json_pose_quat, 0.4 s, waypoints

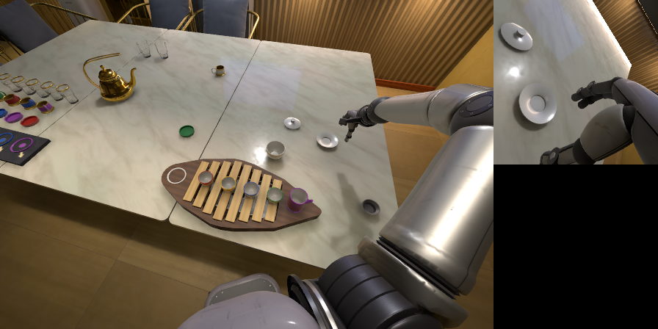R 520 -506 161, 1 -1 -100, 92 -40 1, 70, tips 13 -2 104, 20 80 106, 5 80 105, -8 34 55. Base. Head -15 55. Camera 120 -23 674, 56 -15 -82, -26 -97 0
{"arm": {"position": [0.520, -0.506, 0.161], "rotation": [0.005, 0.837, 0.548, 0.000], "gripper": 0.070, "thumb": [0.013, -0.002, 0.104], "index": [0.020, 0.080, 0.106], "middle": [0.005, 0.080, 0.105], "ring": [-0.008, 0.034, 0.055]}, "base": [0.000, 0.000, 0.000], "head": [-0.262, 0.958]}

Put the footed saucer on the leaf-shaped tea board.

{"arm": {"position": [0.520, -0.506, 0.162], "gripper": 0.069, "thumb": [0.012, -0.002, 0.104], "middle": [0.005, 0.081, 0.105]}, "base": [-0.007, -0.087, 0.120]}
